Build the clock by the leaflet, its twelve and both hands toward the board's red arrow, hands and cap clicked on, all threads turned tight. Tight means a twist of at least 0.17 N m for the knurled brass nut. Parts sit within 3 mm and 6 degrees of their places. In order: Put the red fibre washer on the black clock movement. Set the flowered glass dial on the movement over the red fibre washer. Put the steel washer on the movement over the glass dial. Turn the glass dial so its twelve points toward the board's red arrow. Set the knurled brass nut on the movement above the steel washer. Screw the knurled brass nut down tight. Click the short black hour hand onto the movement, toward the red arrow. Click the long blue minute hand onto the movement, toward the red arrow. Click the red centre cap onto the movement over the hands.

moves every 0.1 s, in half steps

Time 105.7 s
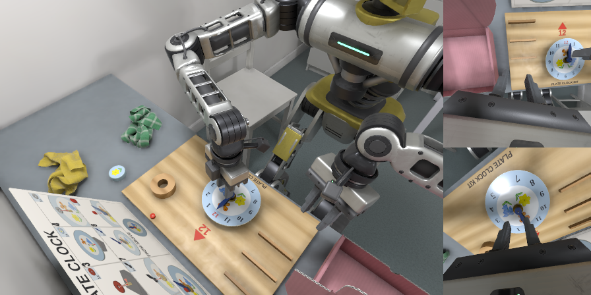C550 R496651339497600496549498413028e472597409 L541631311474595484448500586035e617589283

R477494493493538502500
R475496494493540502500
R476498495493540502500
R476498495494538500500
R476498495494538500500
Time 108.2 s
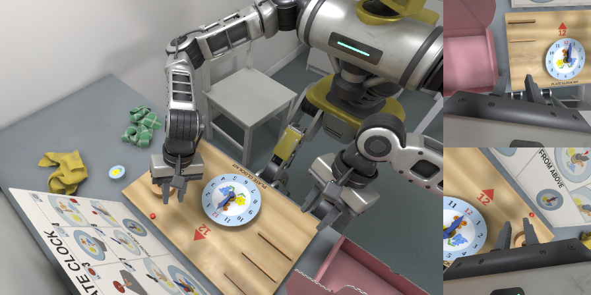C550 R464650332480595476407474476025e470603417 L541631311474595484448500586035e617589283

R475504494487536494500
R476506495487534494500
R476506495487536494500
R476506495487536494500
R479508494485536493500
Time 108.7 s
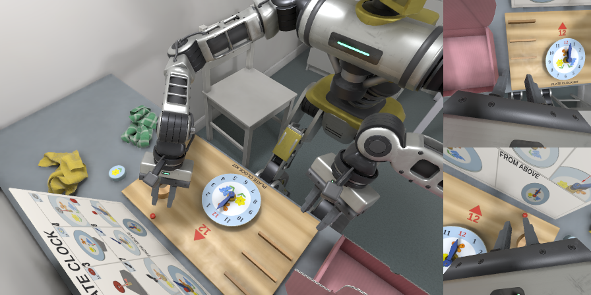C550 R458652330477593472403479511025e471606418 L541631311474595484448500586035e617589283

R479508494485536493500
R476508495486536492500
R479510494486534492500
R481510494486534492500
R480512496486534492500
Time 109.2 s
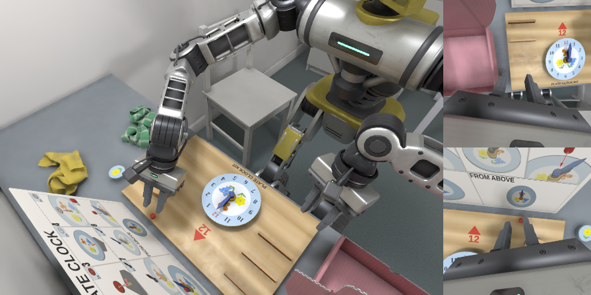C550 R452654329474591468411490544025e472609418 L541631311474595484448500586035e617589283

R482514497486532492500
R488510498491520495500
R496504499496508499500
hold
hold
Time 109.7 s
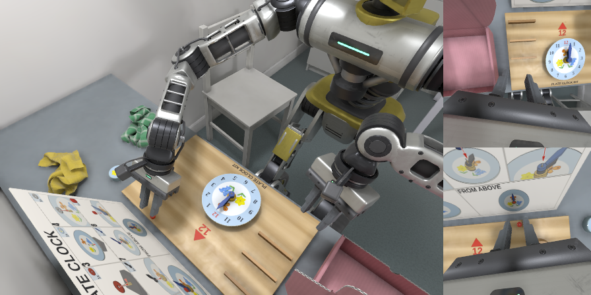C550 R449656328472590466419497558025e473611419 L541631311474595484448500586035e617589283

R496506499496508499500
R492514498495514496500
R494514498495512496500
R498506499
hold
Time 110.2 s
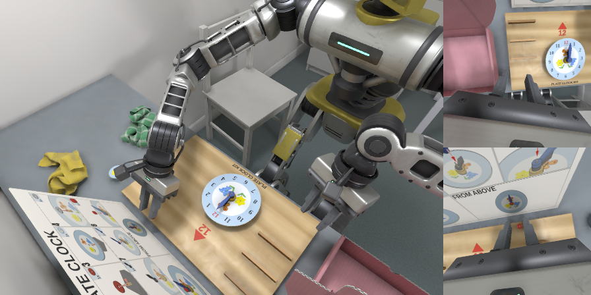C550 R449659328471589465423500564025e474613419 L541631311474595484448500586035e617589283

hold
R500502500
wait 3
R502506501
R501512502
R499524502
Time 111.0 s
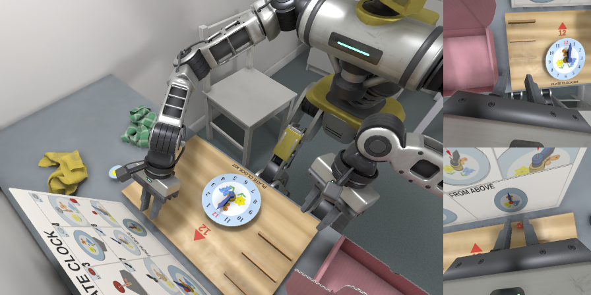C550 R449661328471589465423500564025e474613419 L541631311474595484448500586035e617589283

R499530502
R500530500
R500522500
R500516500
R501508498
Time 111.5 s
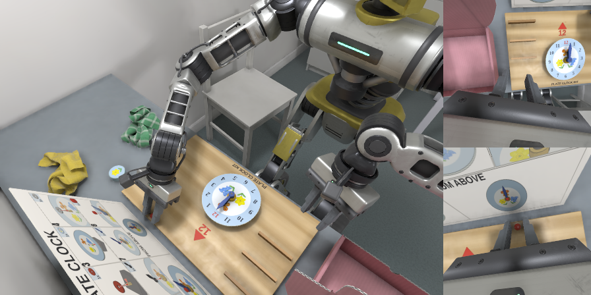C550 R448667329471589465423500564025e475616419 L541631311474595484448500586035e617589283

R501504498
hold
R500500500500500500475
hold
hold
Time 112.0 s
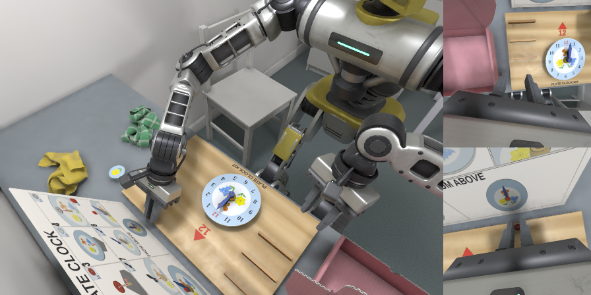C550 R449667328471589465423500564012e475616419 L541631311474595484448500586035e617589283

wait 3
R502486501
R506468502
R524454505500496500500
R545450509
R569456514500494500500
